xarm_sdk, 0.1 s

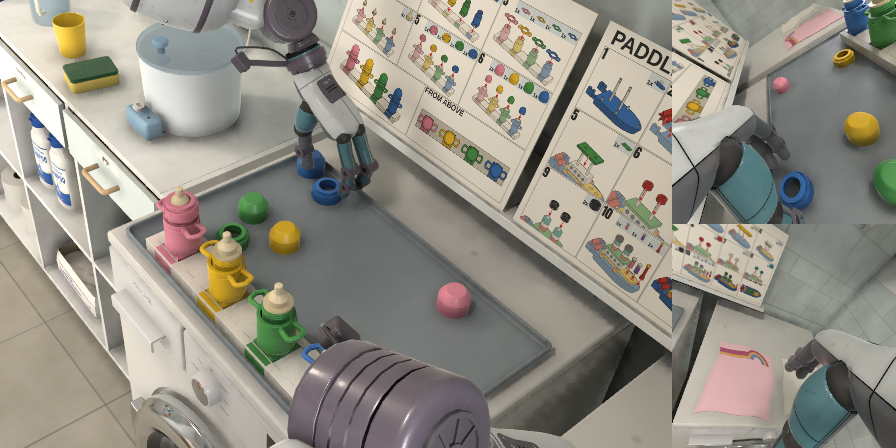R 770 -378 303, 1 0 -100, 100 0 1, 119, tips 21 -14 152, 30 130 154, 6 130 154. L 853 396 56, 1 0 -100, -57 82 0, 67, tips 21 -14 153, 34 -101 155, 9 -101 154. Camera 531 -653 912, 23 71 -66, 96 -26 6
right.set_servo_cartesian([769.8, -378.1, 303.4, 179.7, -0.1, 90.1])
right.set_gripper_position(850)
right.move_thumb(21.3, -13.6, 151.9)
right.move_index(29.9, 129.6, 153.6)
right.move_middle(5.7, 130.3, 154.5)
left.set_servo_cartesian([852.7, 396.3, 55.9, -179.8, 0.5, -144.9])
left.set_gripper_position(475)
left.move_thumb(21.3, -14.4, 153.3)
left.move_index(33.6, -101.3, 154.7)
left.move_middle(8.7, -101.3, 154.2)

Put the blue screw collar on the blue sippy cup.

right.set_servo_cartesian([769.8, -377.8, 303.5, 179.7, -0.1, 90.1])
right.move_index(30.0, 129.5, 153.6)
right.move_middle(5.7, 130.2, 154.5)
left.set_servo_cartesian([853.2, 395.6, 43.9, -179.7, 1.0, -144.9])
left.set_gripper_position(466)
left.move_thumb(21.2, -14.5, 153.3)
left.move_index(33.6, -100.3, 154.7)
left.move_middle(8.7, -100.3, 154.2)
